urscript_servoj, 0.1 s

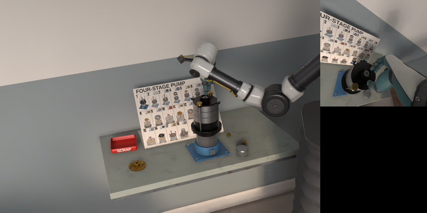R joints 35 5 85 -36 -111 68, 506 -367 318, 0 0 -100, 7 -100 0, 32, tips 15 24 124, 24 70 125, 6 70 125, -10 40 66, -22 39 60. Torso joints 446. Base. Camera 259 943 880, 30 -85 -43, -95 -29 -9
servoj([0.6099, 0.0828, 1.4806, -0.6221, -1.9290, 1.1842])
rq_move(171)
set_thumb([0.015, 0.024, 0.124])
set_index([0.024, 0.070, 0.125])
set_middle([0.006, 0.070, 0.125])
set_ring([-0.010, 0.040, 0.066])
set_little([-0.022, 0.039, 0.060])
set_torso([0.446])
set_base([0.000, 0.000, 0.0000])

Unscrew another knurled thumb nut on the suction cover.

servoj([0.6870, -0.0178, 1.3267, -0.7210, -1.9441, 1.3293])
rq_move(170)
set_ring([-0.010, 0.040, 0.065])
set_little([-0.021, 0.039, 0.060])
